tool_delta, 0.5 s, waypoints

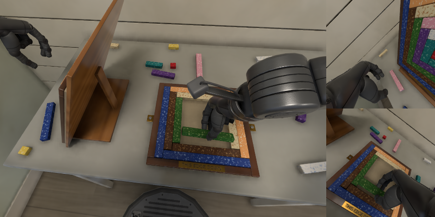R 114 377 171, -15 94 -32, 6 33 94, 18, tips 15 30 124, 23 63 125, 6 64 125, -10 43 56, -22 42 51. L -360 288 362, 0 100 1, -28 1 -96, 34, tips 15 -22 125, 24 -72 126, 6 -72 126, -10 -40 66, -21 -38 59. Base. Head 6 47. Camera 1242, -1 84 54, 100 2 0

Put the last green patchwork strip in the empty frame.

R500502510501501500485t501510497i499494498m500496498r500500500l501499501 L500500500t500500500i500500500r500500499l501500499 B500500500
